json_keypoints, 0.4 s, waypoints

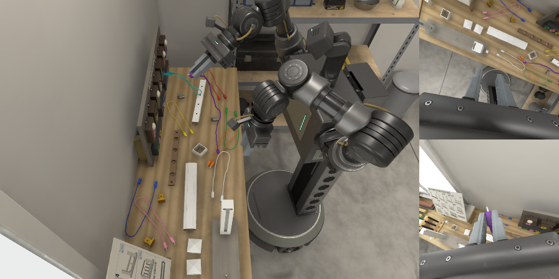R 536 43 1469, 78 26 -57, 32 -95 0, 12. L 414 249 1333, 20 0 -98, 0 -100 0, 26. Base. Camera 605 750 2101, -9 -58 -81, -99 16 0
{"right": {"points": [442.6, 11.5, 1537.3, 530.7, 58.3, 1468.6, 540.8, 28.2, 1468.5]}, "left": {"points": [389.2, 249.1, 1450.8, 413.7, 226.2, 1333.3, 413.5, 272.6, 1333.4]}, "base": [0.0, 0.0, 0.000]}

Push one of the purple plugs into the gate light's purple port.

{"right": {"points": [442.6, 11.5, 1537.4, 532.5, 52.7, 1468.7, 538.9, 33.8, 1468.6]}, "left": {"points": [389.2, 249.1, 1450.8, 413.7, 226.1, 1333.3, 413.6, 272.6, 1333.4]}, "base": [0.2, 0.0, 0.000]}
